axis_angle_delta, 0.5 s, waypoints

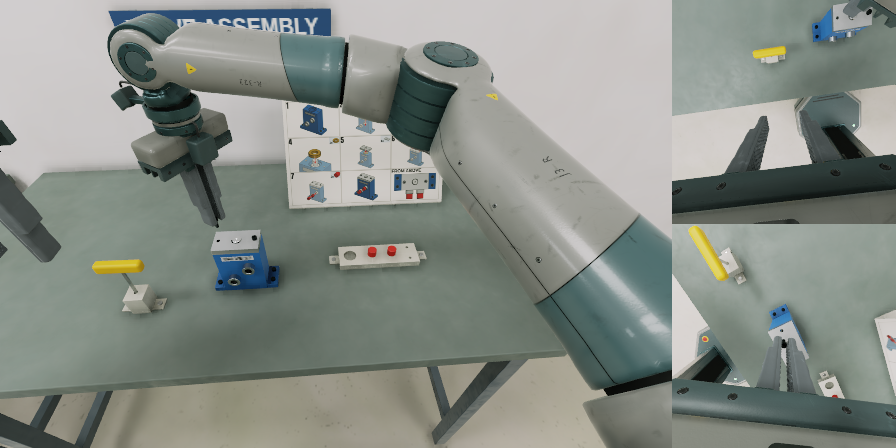R 567 167 190, 0 -1 -100, 81 -59 1, 9. L 406 324 296, 0 0 -100, -2 -100 0, 48. Camera 137 -4 557, 72 -8 -69, -10 -99 0

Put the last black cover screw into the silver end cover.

right position: 0.0 0.9 -1.6; rotation: 0.14 -0.11 0.98 4.1; gripper: 0.0
left position: 0.1 -0.2 0.0
